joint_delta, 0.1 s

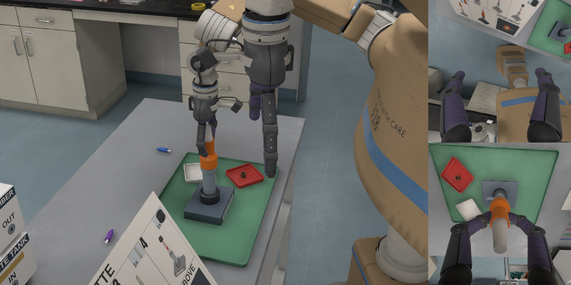R joints 118 25 -128 94 -63 24 88, 429 -254 191, 0 0 -100, 36 93 0, 23, tips 0 -20 145, 0 20 146. L joints 162 -2 -146 79 -60 80 -116, 369 177 482, 0 0 -100, 0 -100 0, 126, tips 0 75 146, 0 -74 147. Torso joints 586. Base. Camera 471 767 848, -5 -85 -53, -100 7 -2

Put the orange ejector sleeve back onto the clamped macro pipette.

R488499498498506492500484t500523489i500467483 L499498498497501502499500
